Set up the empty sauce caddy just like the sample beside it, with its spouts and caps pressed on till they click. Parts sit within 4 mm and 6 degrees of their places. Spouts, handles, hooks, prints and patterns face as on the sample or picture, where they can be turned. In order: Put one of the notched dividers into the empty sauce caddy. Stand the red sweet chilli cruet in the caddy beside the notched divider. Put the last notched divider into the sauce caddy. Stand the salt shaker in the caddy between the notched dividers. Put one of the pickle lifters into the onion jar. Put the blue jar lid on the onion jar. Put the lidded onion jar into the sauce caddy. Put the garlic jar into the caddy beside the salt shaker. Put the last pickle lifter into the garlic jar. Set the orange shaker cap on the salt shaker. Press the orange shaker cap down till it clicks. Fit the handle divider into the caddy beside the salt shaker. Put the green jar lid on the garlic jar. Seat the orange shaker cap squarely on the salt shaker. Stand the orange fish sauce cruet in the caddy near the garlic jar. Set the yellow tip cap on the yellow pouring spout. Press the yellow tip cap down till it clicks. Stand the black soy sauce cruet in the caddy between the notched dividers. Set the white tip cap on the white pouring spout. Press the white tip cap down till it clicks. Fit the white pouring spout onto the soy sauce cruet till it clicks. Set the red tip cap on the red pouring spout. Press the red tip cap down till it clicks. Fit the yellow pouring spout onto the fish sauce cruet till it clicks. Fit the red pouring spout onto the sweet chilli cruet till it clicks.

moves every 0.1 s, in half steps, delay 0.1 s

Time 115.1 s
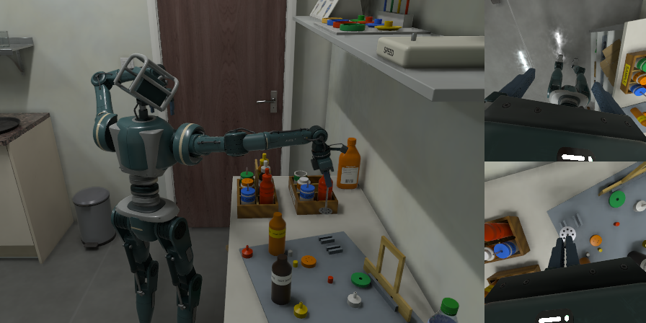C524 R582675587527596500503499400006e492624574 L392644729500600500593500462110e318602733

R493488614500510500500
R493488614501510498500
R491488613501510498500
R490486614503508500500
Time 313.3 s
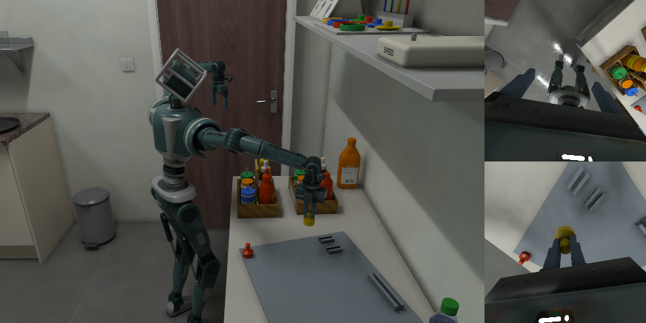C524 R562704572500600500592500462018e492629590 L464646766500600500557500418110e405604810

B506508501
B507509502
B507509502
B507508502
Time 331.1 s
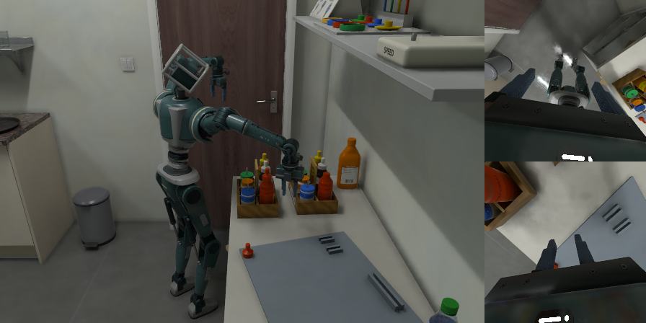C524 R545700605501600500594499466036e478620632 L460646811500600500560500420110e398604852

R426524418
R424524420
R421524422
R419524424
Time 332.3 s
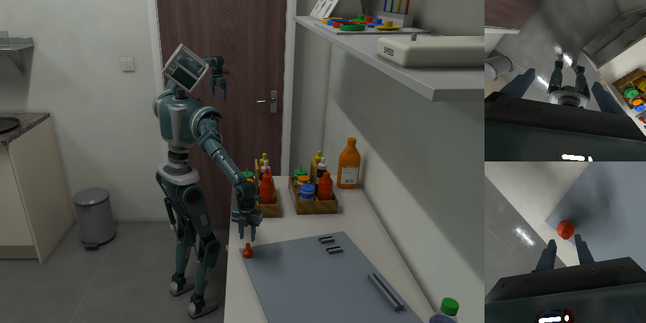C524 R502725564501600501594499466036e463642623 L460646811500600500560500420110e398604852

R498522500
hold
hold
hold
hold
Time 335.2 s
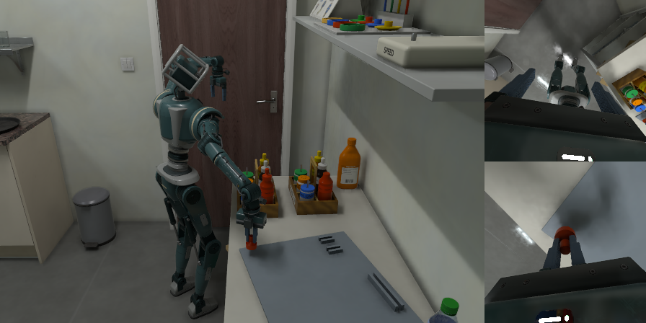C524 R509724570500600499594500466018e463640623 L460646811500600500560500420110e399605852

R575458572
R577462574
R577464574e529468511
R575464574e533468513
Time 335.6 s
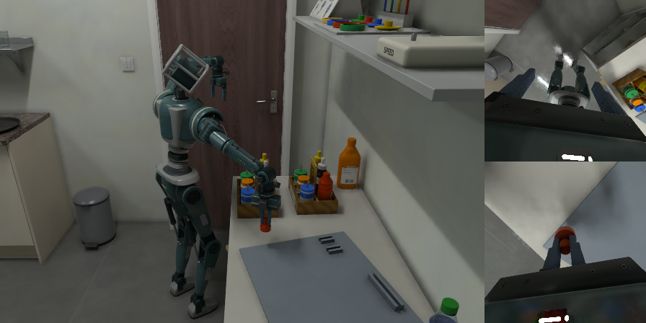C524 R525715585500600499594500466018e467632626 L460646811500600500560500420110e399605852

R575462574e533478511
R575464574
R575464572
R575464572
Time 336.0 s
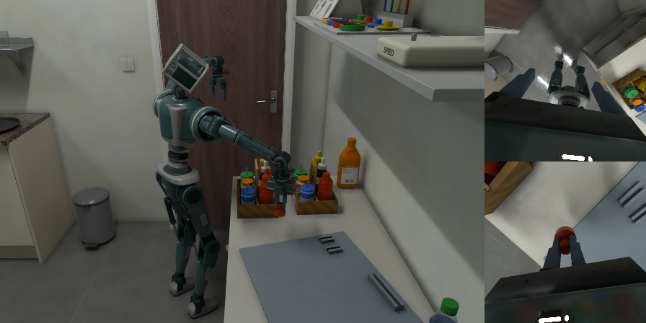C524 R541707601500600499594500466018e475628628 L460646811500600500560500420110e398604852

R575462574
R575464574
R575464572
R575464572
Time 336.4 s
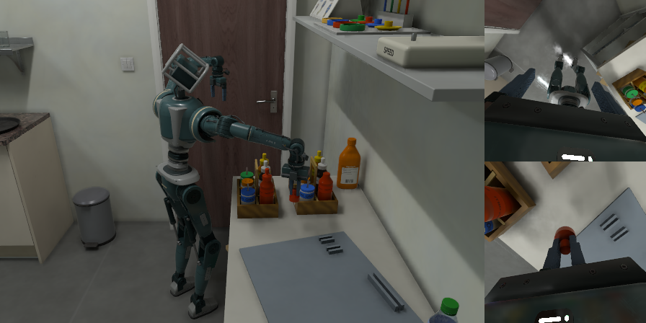C524 R555700615500600500594500466018e482629630 L460646811500600500560500420110e398604852

R575464574
R577464574500498498500
R573464570
R566470563
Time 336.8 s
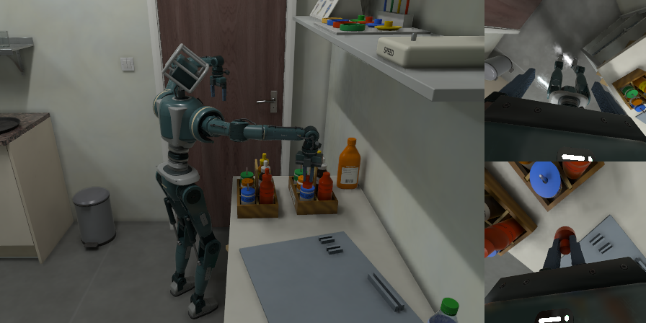C524 R573692633500600500594500466018e499640637 L460646811500600500560500420110e398604852

R559476554500502500500e584606561
R555480552e581574574
R559476556e578530586
R560484560500500498500
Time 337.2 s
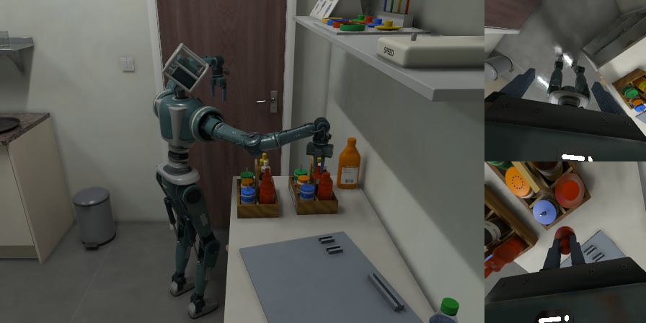C524 R585687645500600500594500465018e516655652 L460646811500600500560500420110e399605852

R560498560
R542514538
R522522520
R506518505
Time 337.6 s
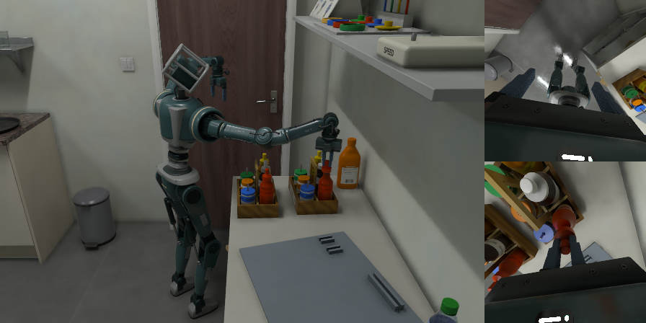C524 R596687656500600500594500466018e524654664 L460646811500600500560500420110e398604852

R502508500500500500500
hold
hold
hold
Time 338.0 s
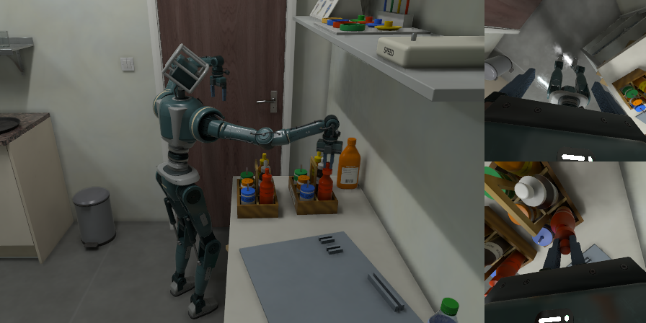C524 R596689656500600500594500466018e524654664 L460646811500600500560500420110e398604852

hold
hold
R500494504
R499492510
R501496514
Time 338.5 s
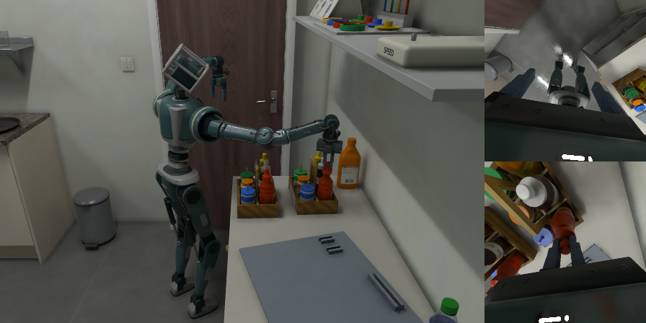C524 R596688657500600500594500465018e524654664 L460646811500600500560500420110e398604852

R501502512
R501504508
hold
hold
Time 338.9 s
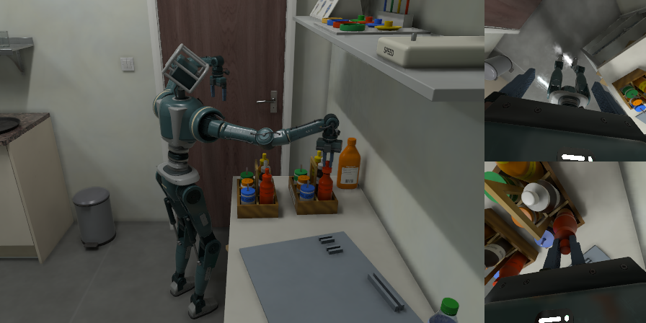C524 R596688659500600500594500465018e524655664 L460646811500600500560500420110e398604852

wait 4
R500506500
R500512500498500502500
R502518500
R502520502
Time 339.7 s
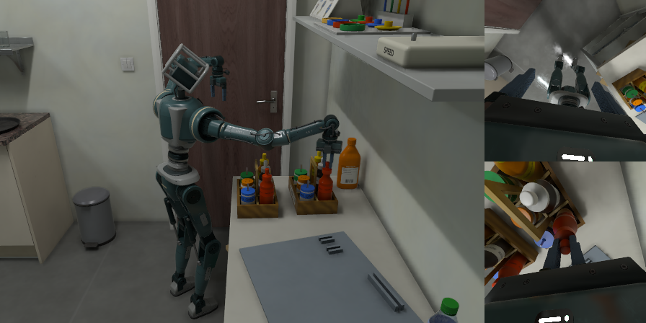C524 R596691659500600499594500466018e524656665 L460646811500600500560500420110e398604852

R500518500
R500514498
R500516498
R500518500
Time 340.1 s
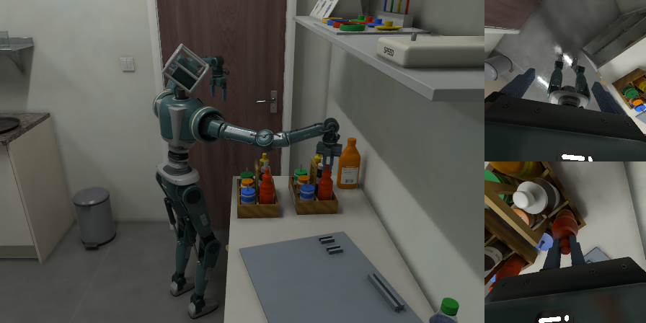C524 R596694659499600499594500465018e524657664 L460646811500600500560500420110e398604852

R500528500
R500538500498500504500
R500546500
R500554500
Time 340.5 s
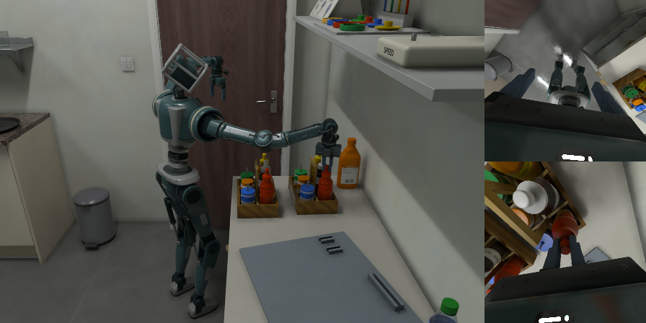C524 R596694659501600498594498465018e523658663 L459646811500600500560500420110e399604852

hold
R502556498
R511510495500500502500
L511500495
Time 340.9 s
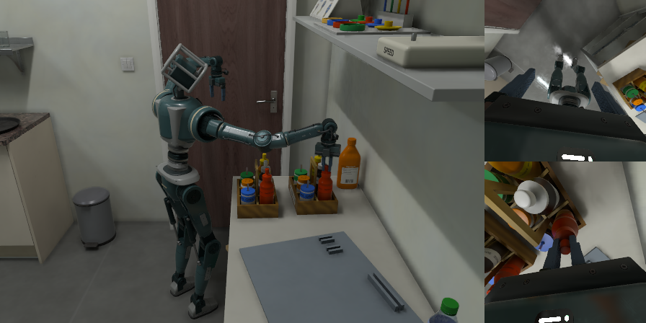C524 R596694659501600498594499465018e523658663 L459647811500600500560500420110e398605853

hold
R500510500
hold
R504508498
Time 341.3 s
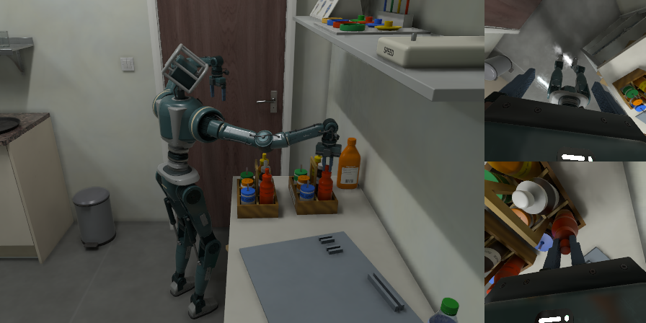C524 R596694659501600499594499465018e523658663 L459646811500600500560500420110e398605852

R504506498
R502504498
R502502500
hold
hold
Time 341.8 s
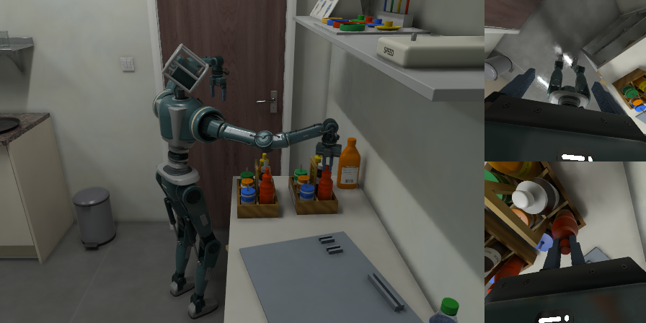C524 R596694659500600499594499465018e523658663 L459646811500600500560500420110e398605852

R502502500500500500513
hold
hold
hold
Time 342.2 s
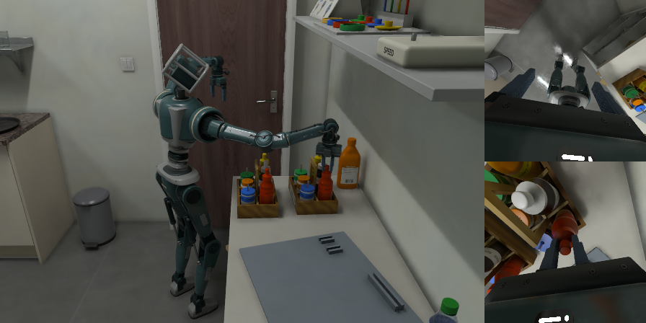C524 R596695659500600499594499465030e523658663 L460646811500600500560500420110e398605852

R500496500
R500486500
R498474500502500500500
R496450500
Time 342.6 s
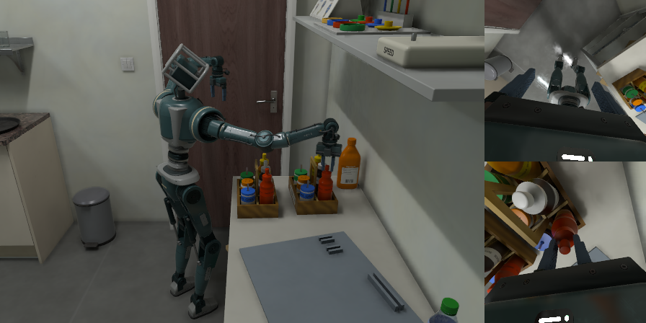C524 R597693659500600499594499465031e524658664 L460646811500600500560500420110e398605852

R490430503
R471428509e485478472
R450438515500500498540e460478434 Le500498500
R426454519500500500540e441476412 Le498498500
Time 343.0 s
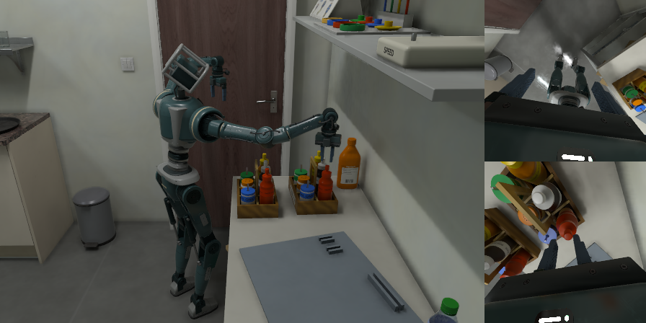C524 R594680660501600499594499465031e523653662 L460647811500600500560500420110e398604852

R409470525500500502540e430482415
R403482528502500502536e431486425
R409488529e438490439
R430496521
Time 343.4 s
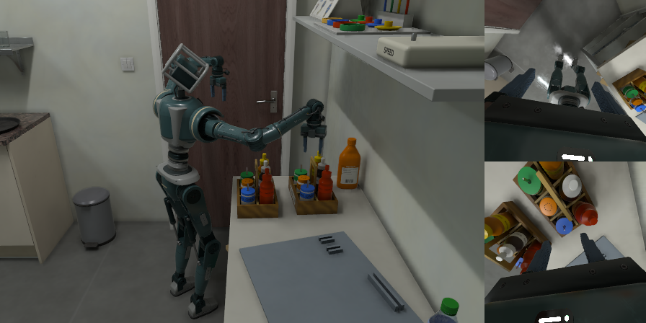C524 R574672666502600499594498465067e506648642 L460646811500600500560500420110e398604852

R454506514
R477508508
hold
hold
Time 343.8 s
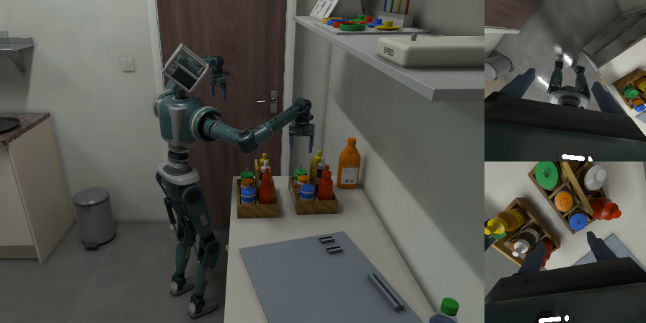C524 R565672668501600500594499465080e502647638 L460646811500600500560500420110e398604852

hold
hold
hold
hold
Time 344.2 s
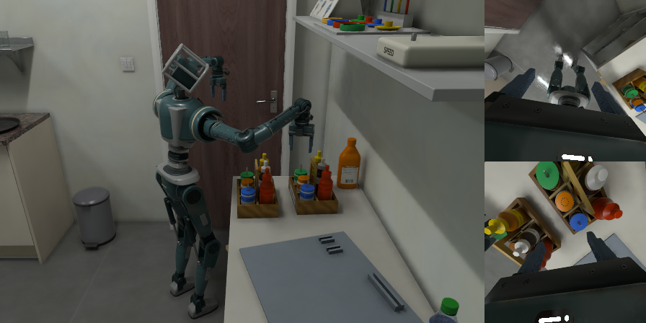C524 R565672668501600500594499465080e502647638 L460647811500600500560500420110e398604852

hold
hold
hold
hold
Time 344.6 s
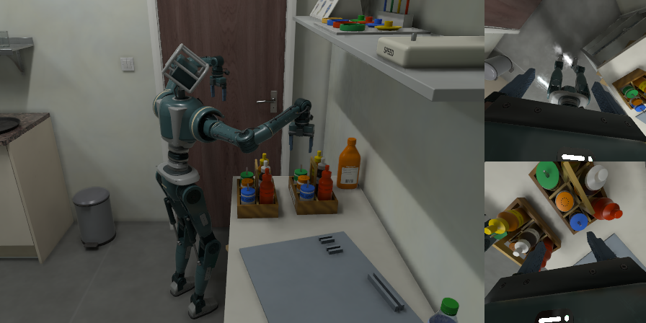C524 R565672668501600500594499465080e502647638 L460647811500600500560500420110e398604852

done
